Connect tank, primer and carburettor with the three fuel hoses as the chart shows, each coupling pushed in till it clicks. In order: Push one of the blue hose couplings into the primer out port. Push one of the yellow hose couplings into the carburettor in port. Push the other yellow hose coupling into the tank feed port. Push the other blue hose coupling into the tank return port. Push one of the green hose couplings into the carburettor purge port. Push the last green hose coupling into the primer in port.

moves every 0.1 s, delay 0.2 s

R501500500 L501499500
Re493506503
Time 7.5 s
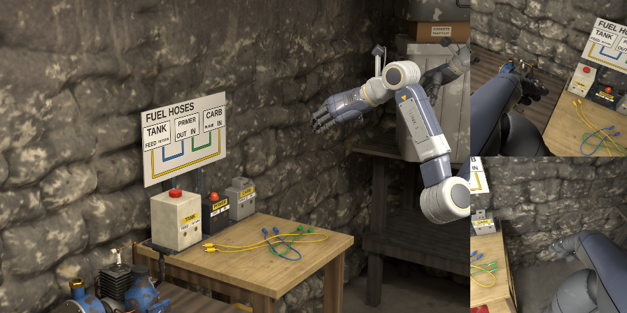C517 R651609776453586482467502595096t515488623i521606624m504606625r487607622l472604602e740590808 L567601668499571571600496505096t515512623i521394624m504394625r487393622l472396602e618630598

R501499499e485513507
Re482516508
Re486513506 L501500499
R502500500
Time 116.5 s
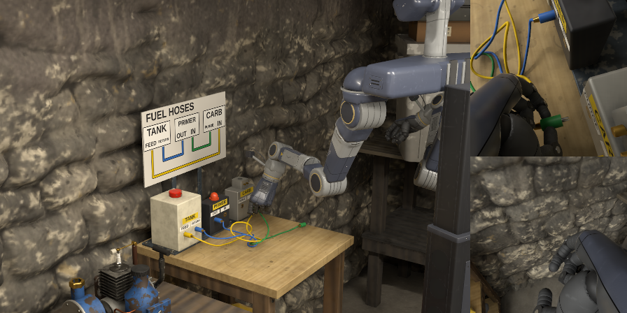C517 R645664849441579483473500596013t518527606i518567608m506544574r490540566l479539559e663673777 L519717813487588547544463582003t518466606i519442607m506455563r490458556l478458551e573666742

L492499505
L495499503
L496499502
L496499502
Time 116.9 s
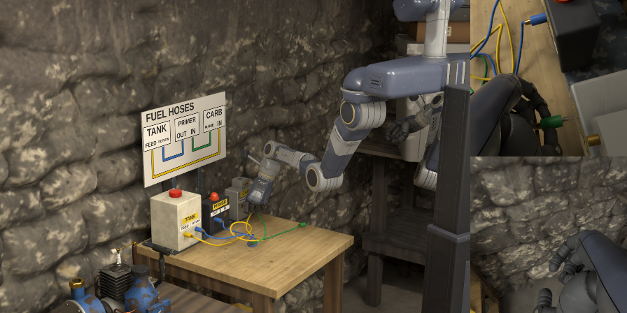C517 R645664850441579483473500596013t518527606i518567608m506544574r490540566l479539559e663673777 L515717816487588546542463583003t518466606i519442607m506455563r490458556l478458551e571663746

L496499502
hold
L498498501
hold
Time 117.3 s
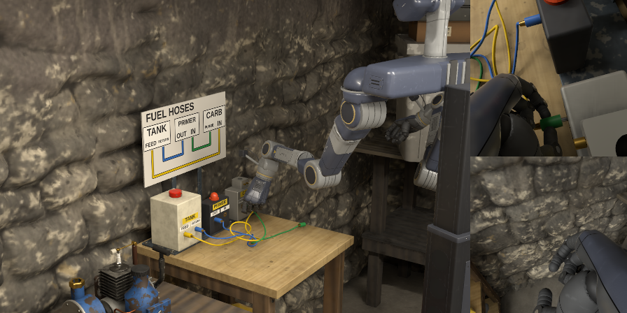C517 R645664849441579483473500596013t518527606i518567608m506544574r490540566l479539559e663673777 L514717817488588546542463583002t518466606i519442607m506455563r490458556l478458551e570661748

hold
Lt502484491i503516491r500499500l500500501
Lt503480488i504519488
L497499501i504520488
L496498502t503479488
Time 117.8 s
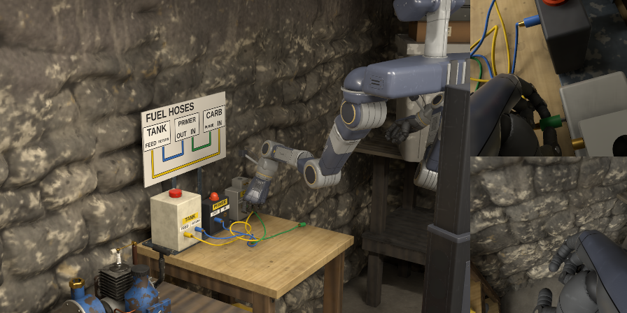C517 R645664849441579483473500596013t518527606i518567608m506544574r490540566l479539559e663673778 L514717817487588546542463583002t517466606i518442607m506455563r490457556l478458551e569661748

L493497505l501500500
L491497507
L490496508
L490496508
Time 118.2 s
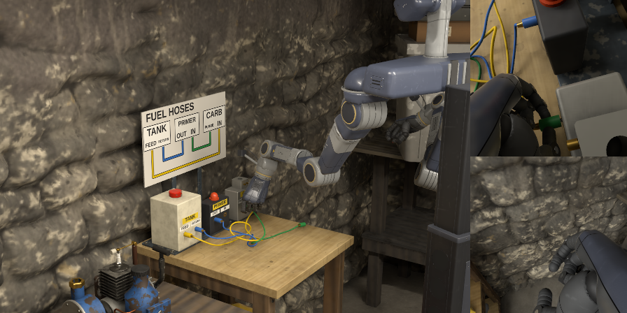C517 R645664849441579483473500596013t518527606i518567608m506544574r490540566l479539559e663673778 L513717817488588546542463583002t516466606i518443607m506455563r490457556l478458551e569660749

L491496508
L493496507
L494495506
hold
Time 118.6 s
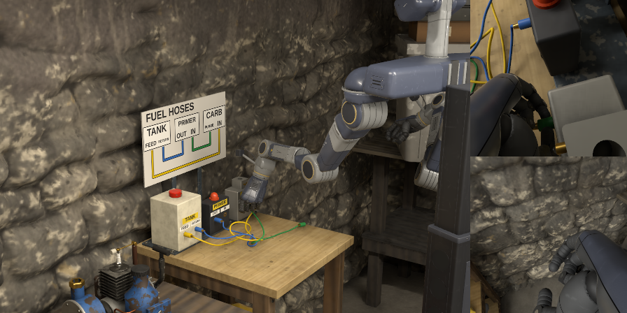C517 R645664849441579483473500596013t518527606i518567608m506544574r490540566l479539559e663673778 L512717819488588545541463583001t514465606i518442608m506455563r490457556l478458551e567658751

hold
hold
L497496503
L499497501
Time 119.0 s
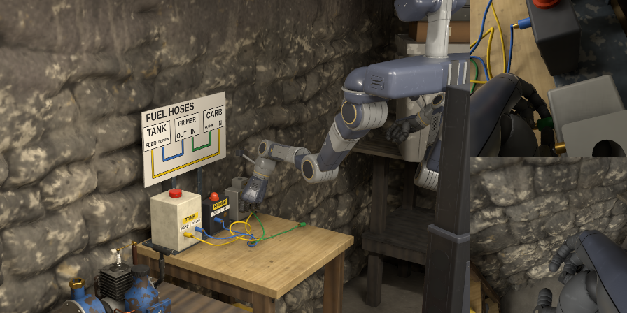C517 R645664849441579483473500596013t518527606i518567608m506544574r490540566l479539559e663673778 L512717819488588545541463583001t514465606i518442608m506455563r490457556l478458551e567658751

L501498499
L503499498
Lt505479487i505521486
L502499498
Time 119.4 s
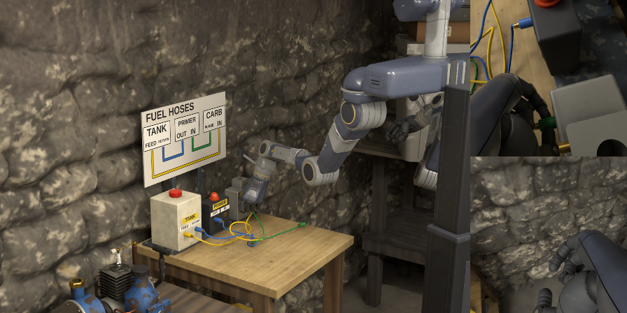C517 R645664850441579483473500596013t518527606i518567608m506544574r490540566l479539559e663673778 L512717818487588546542463583001t516465606i519442608m506455563r490457556l478458551e568659749

hold
hold
L501498499t504481489i504518489m500500501
L500498500t502491495i502508495m500501505r500502504l501502502
Lt501503499i499495499m500499507r500504506l501502506
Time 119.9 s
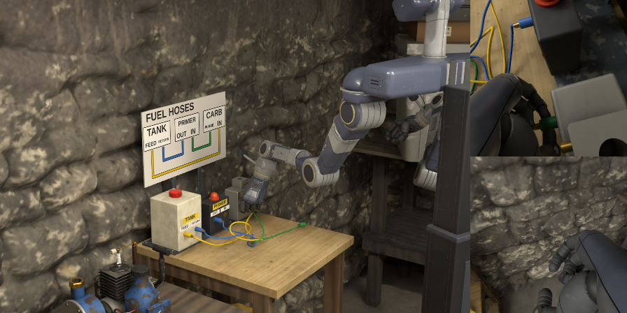C517 R645664850441579483473500596013t518527606i518567608m506544574r490540566l479539559e663673778 L512717818487588546542463583001t516465606i518443608m506455563r490457556l478458551e569660749

Lt501507501i499491500m500499507r500501505l501502507
Lt501508501i498491500m500500506r500500503l500501505
L501497498m500500502r500500502
L505492495t500502500i500498500m500500502r500501503l500500502
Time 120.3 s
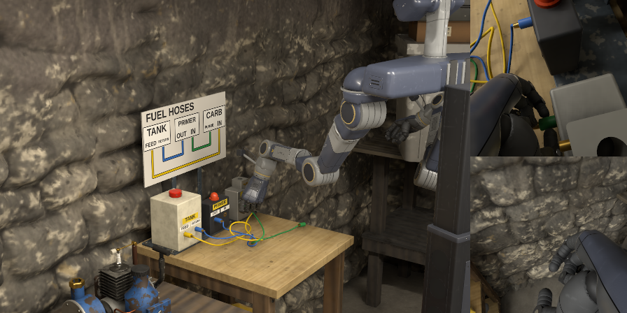C517 R645664849441579483473500596013t518527606i518567608m506544574r490540566l479539559e663673777 L512717819487588546542462583010t517470606i518436607m506455571r490460562l479461558e568659749

L511486491499502500500i500501500m500501501r500500502l500500501
L516483488498509504500i500501500m500501502r500500502
L520484487496517508500t500499500
L526487487496523510500
